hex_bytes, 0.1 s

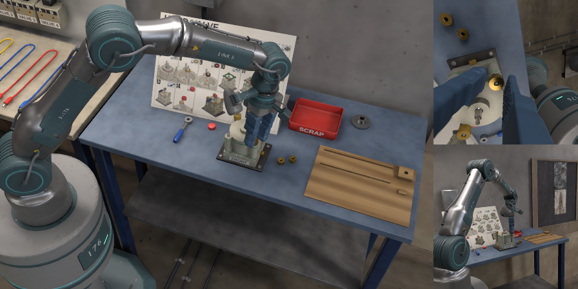R 86 940 854, -16 98 -13, -76 -20 -62, 29. Base. Camera 1055, -1 75 67, 100 1 0

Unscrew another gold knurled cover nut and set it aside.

7D57F77F881177BAD3AE4800800800
